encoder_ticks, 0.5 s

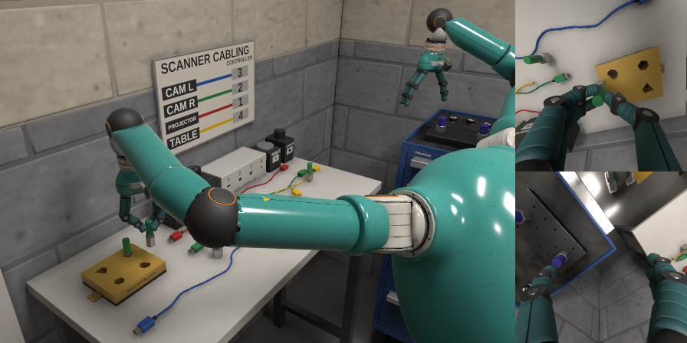R joints 166 100 -103 98 117 -116 -37, 412 -389 267, 0 1 -100, 33 94 1, 126, tips 0 -75 146, 12 74 147, -12 74 147. L joints 94 102 -52 76 -76 104 87, 477 542 126, 0 -7 -100, 9 99 -7, 5, tips 0 11 145, 12 -10 146, -12 -11 147. Torso joints 364. Base. Camera -291 818 634, 72 -55 -44, -61 -80 0
3939,3183,871,3157,3385,729,1626,126,0,-75,146,12,74,147,-12,74,147,3118,3211,1451,2911,1184,3226,3037,5,0,11,145,12,-10,146,-12,-11,147,364,0,0,2048

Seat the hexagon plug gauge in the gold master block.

3938,3183,870,3157,3384,729,1626,126,0,-75,146,12,74,147,-12,74,147,3080,3227,1443,2739,1159,3234,2773,0,0,1,141,12,-5,144,-12,-2,143,364,0,0,2048
